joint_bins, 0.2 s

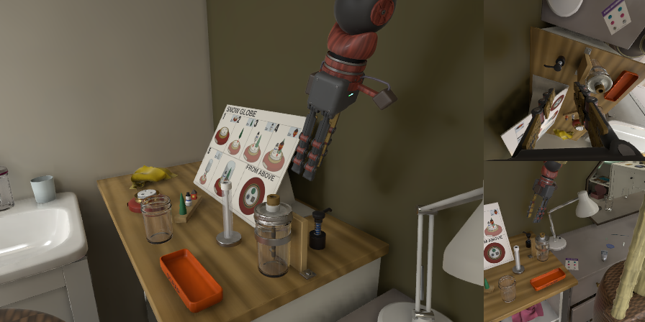R joints -14 12 29 89 29 49 -119, 588 240 207, 0 37 -93, -91 -38 -15, 42. Torso joints 263. Camera 213 -225 382, 42 87 -28, 90 -44 -3

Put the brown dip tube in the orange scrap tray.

147 111 138 154 168 130 108 82 130
